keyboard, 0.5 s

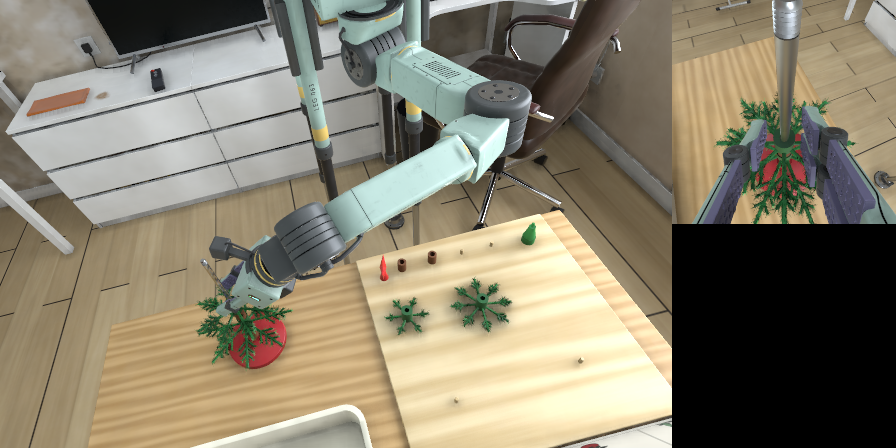R -259 545 336, -70 71 13, 19 0 98, 32. Camera 718, -11 75 65, 99 15 0

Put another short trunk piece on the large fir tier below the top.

> d87 r16 s3 e2 z8
